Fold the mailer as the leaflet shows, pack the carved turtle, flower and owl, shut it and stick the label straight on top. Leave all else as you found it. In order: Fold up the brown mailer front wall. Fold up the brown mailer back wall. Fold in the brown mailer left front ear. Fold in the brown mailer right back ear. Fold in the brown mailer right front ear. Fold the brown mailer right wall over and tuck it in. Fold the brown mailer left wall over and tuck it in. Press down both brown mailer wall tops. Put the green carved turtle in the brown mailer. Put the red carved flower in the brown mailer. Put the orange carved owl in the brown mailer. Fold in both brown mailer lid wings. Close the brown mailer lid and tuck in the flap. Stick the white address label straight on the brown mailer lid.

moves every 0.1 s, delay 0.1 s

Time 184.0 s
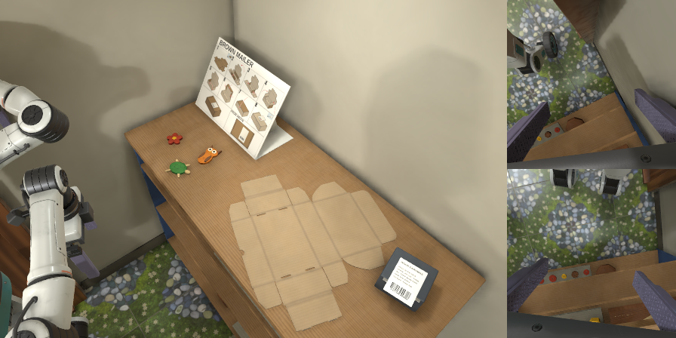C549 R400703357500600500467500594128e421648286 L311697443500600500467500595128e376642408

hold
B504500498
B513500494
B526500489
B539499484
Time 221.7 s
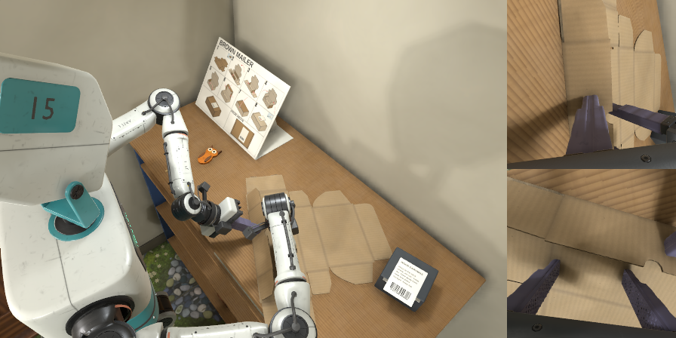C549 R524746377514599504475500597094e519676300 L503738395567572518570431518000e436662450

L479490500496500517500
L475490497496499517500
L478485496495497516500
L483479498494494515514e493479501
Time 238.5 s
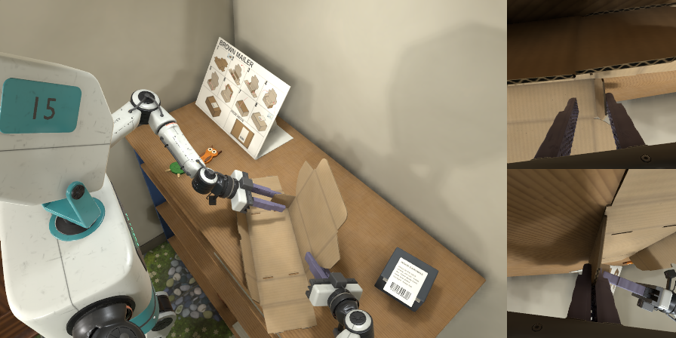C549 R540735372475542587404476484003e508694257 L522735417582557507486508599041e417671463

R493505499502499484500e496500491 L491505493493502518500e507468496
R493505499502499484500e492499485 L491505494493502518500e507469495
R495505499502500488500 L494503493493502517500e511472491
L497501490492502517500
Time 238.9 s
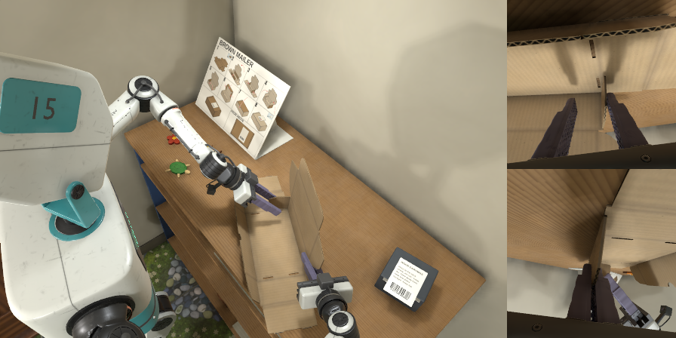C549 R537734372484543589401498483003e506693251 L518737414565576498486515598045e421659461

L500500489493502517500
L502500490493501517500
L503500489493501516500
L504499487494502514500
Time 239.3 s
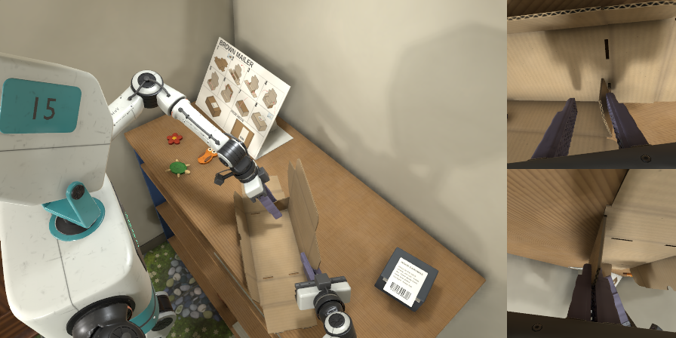C549 R537734371484543589401498483003e505693251 L519736410545589488483522596045e428654455

L507500484496502509500
L513501482e517500485
L518501484
L521501488
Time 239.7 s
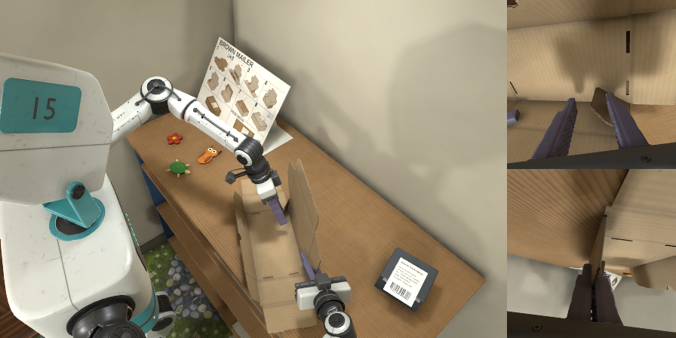C549 R537734371484543589401498483003e505693251 L524736403537591484483524596045e436655449

L515501493
hold
L493500506
L482500511
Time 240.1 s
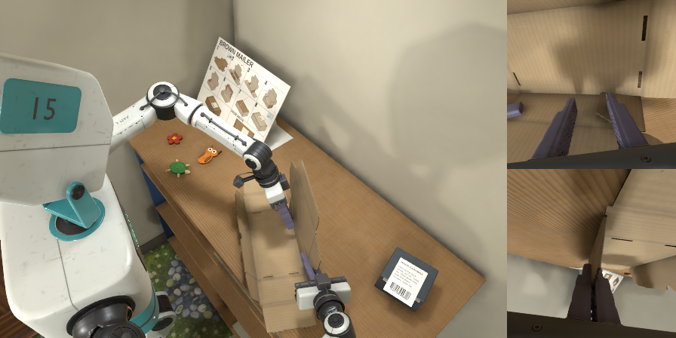C549 R537734372484543589401498484003e505693251 L527736402537591484483524596045e437656447

L479500517
L481500522500500500483
L473495525499500502500e474494520
L461489525499501504465e465490523
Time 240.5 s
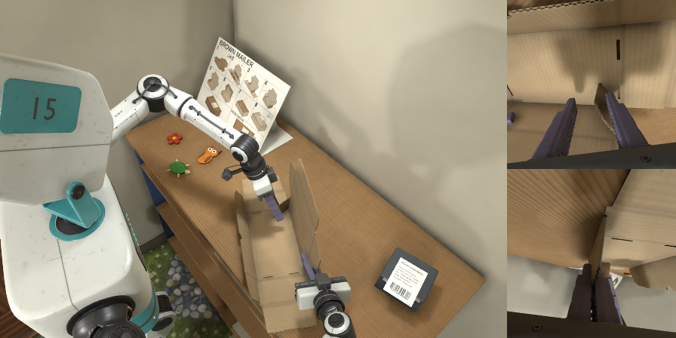C549 R537734372484543589401498483003e505693251 L516735411537591483483524596044e427654456

L454485525499502505500e460490523
L452485525499502506478
L451488524499501506500
L450493522500501505500
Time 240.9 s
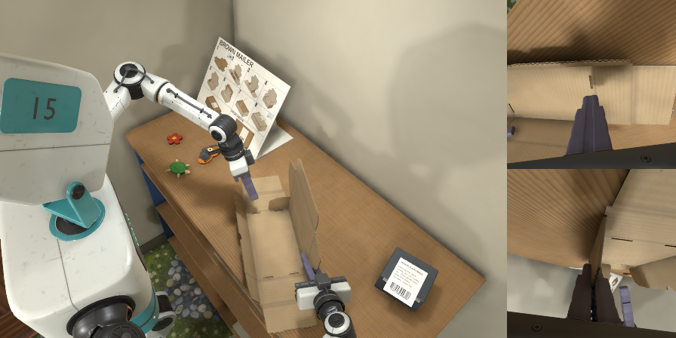C549 R537734372484543589401498483003e505693251 L496729421531593481483525595000e408651465

L449501514
L451509505e458504510
L464519493e476505505
L482526484e497506502
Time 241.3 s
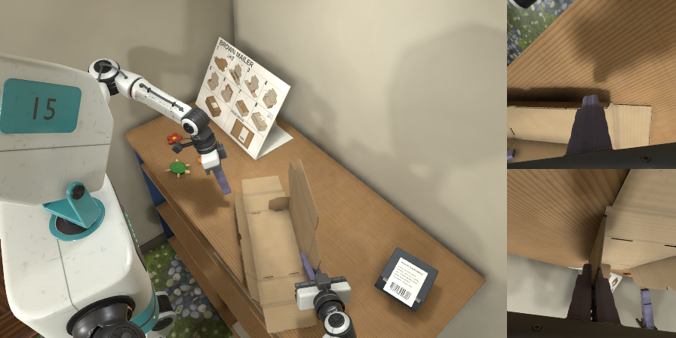C549 R537734372484543589401498483003e505693251 L476732423529594481483524596000e391653469

L499531487
L511531497
L518518508
L520500516
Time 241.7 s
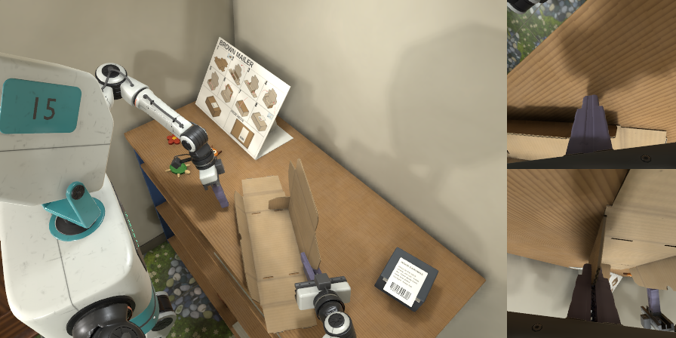C549 R537734372484543589401498483003e505693251 L479743421528594481483524596000e398657469

L524487516500499495500
L528484511501497489500
L530485503503496486500e499495500
L531485494503496485500e505493498
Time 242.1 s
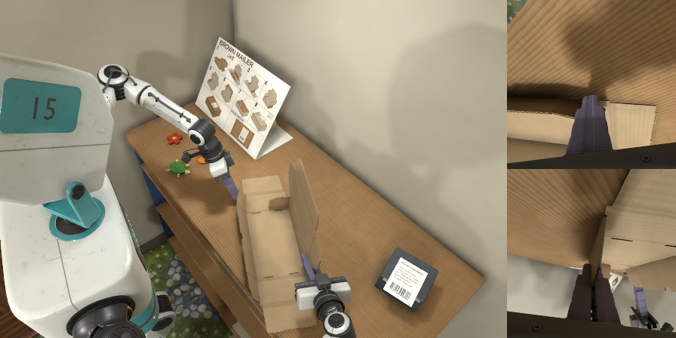C549 R537734371484542589401498484003e505693251 L490737426540590484483524596000e398656469

L527487484502497489500
L522490478500499495500
L516493474
L510497472
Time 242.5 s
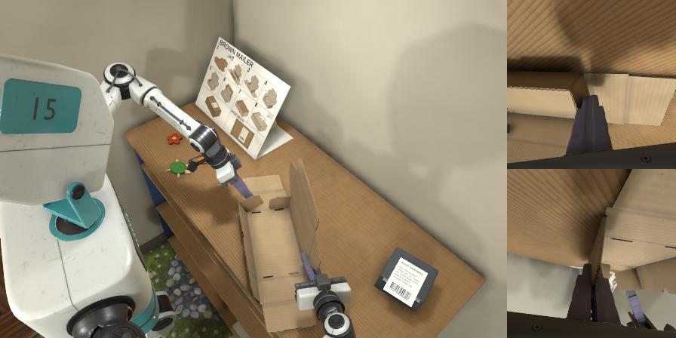C549 R537734371484542589401498484003e505693251 L500733418549586487483524596000e406654466

L502501470
L494505470
L487509474
L483512479e506504498
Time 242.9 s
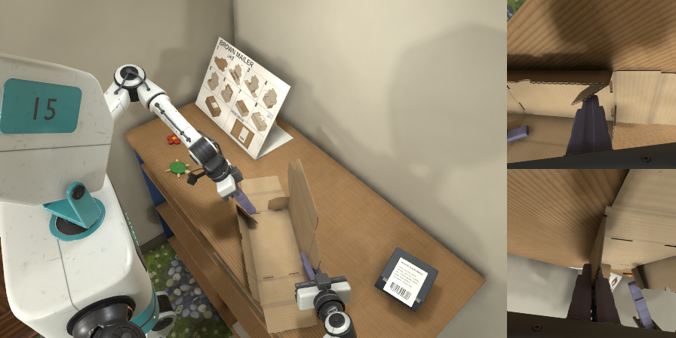C549 R537734372484543589402498483003e506693251 L498734405549586487483524596000e413654464

L487509487e503502499
L495504495500500500500
L507497508
L517490519
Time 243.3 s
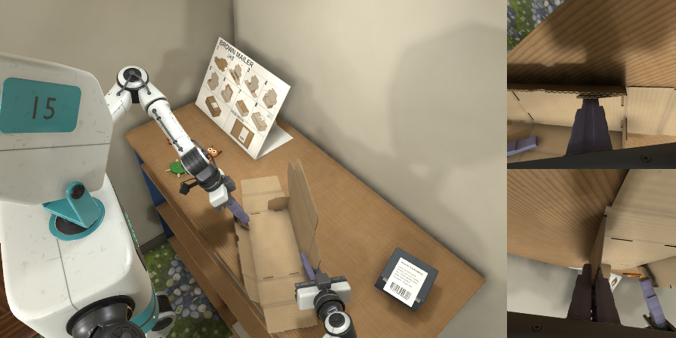C549 R537734372484543589402498483003e505693251 L496736403550586487483524596000e413655464

L517489529
L511493534500500500510
L510492534505499497500
L512487531511498493527e493491501
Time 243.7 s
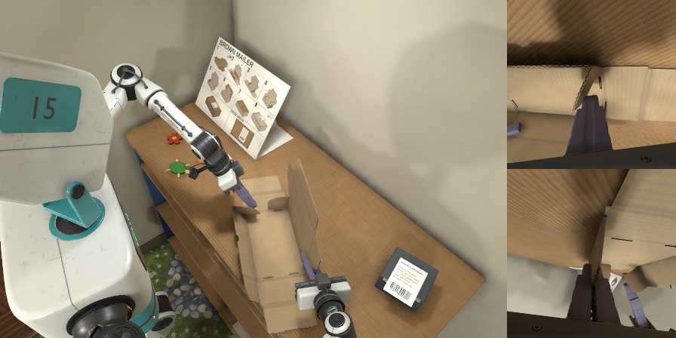C549 R537734372484543589402498483003e505693251 L501732417551585490483522596000e408653465

L513484517514498490500
L512483503513499488530
L512483494512499487500
L512483491511499486500
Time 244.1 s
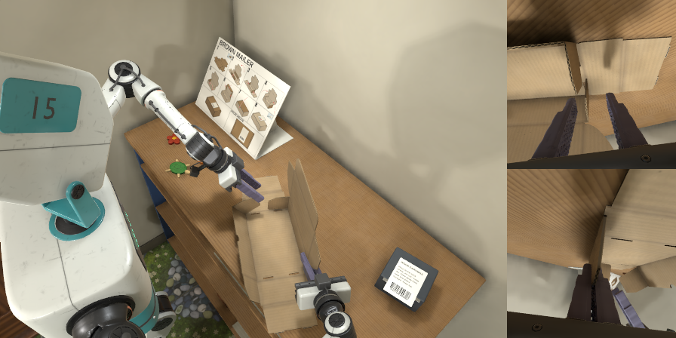C549 R537734372484543589402498483003e505693251 L506725420564576507483505598045e410651464

L508488492508499490500
hold
L501499500
hold
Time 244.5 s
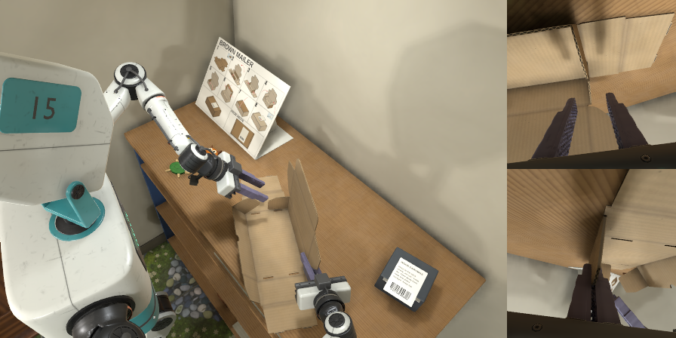C549 R537734372484543589402498483003e505693251 L508721418571570513483500598045e413652463

hold
hold
L504518501501500493500
L507535501502500485500e503540505
L506542500502501482500
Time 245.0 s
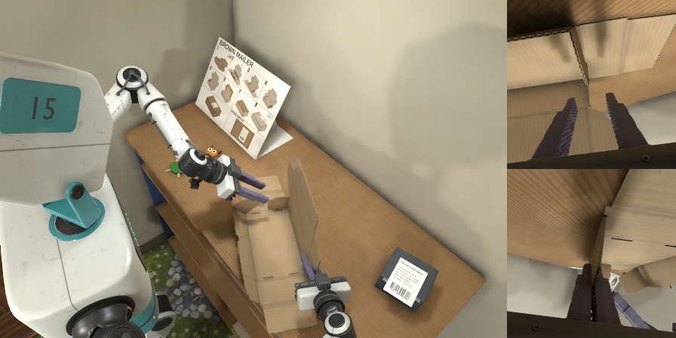C549 R537734372484543589402498483003e505693251 L510728419577562514483500598045e414660464

L506538500502501483500
L507532500501501488500
L510523501501501493500
L514510501
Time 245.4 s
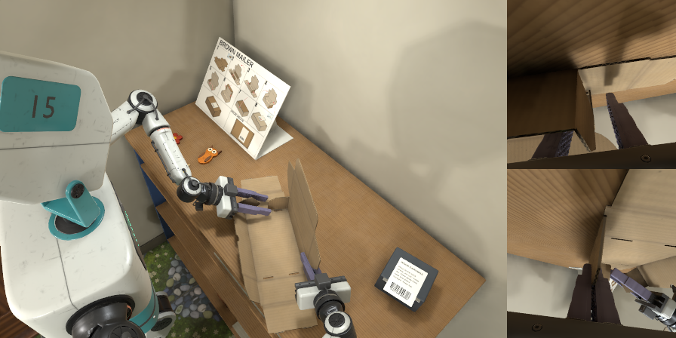C549 R537734372484543589402498483003e505692251 L513742419588546514484500599045e414678464

L515501502500500499493e510500495
L516497502e512494495
L517498501500499500482e512495495
R499506500 L518497501e510499495
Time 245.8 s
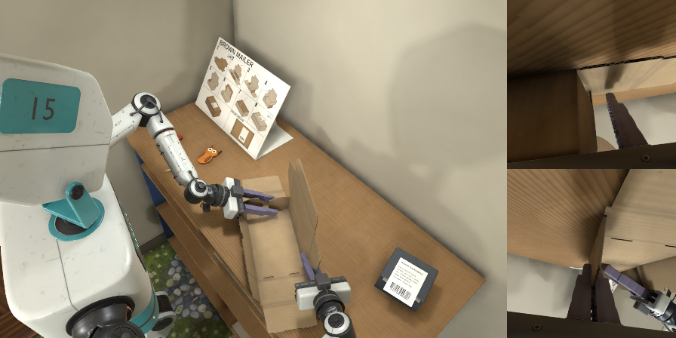C549 R537734371484543589401498483003e505693251 L519741419588546514484501599037e418676462

L516498501
L510499500500500500500
hold
hold
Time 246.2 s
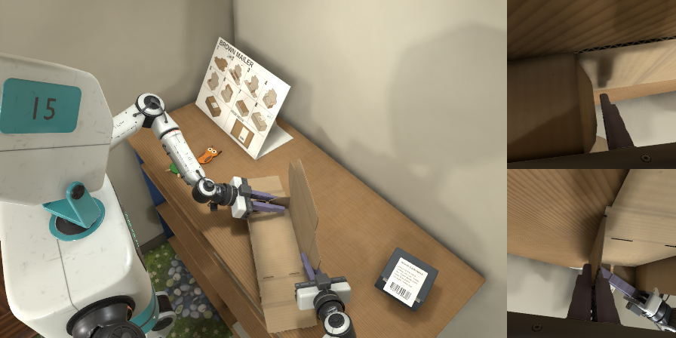C549 R537734371484543589401498483003e505693251 L524740420588546514484500599027e420676461

L501500500500500500473
hold
hold
hold
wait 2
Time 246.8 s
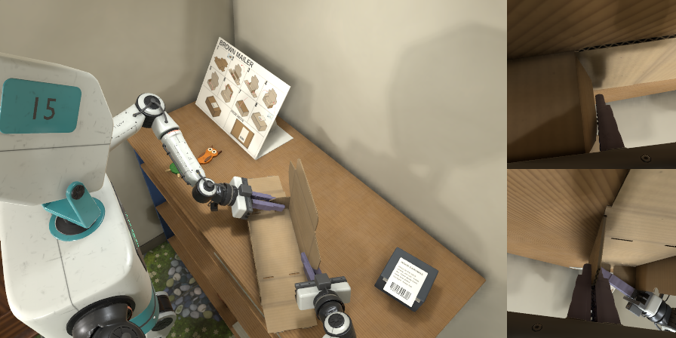C549 R537734372484543589401498484003e505693251 L524740419588545514484500599003e420676461

hold
L501501501500500500500
hold
hold
R499506499500499500527
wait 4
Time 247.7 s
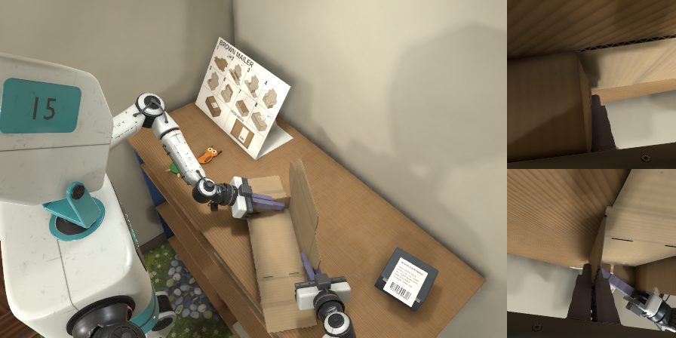C549 R537736371484543589401498483020e505693251 L524740420588545514484500599003e420676461

hold
R499501492500500500508
R497502477
R495503466500500500507
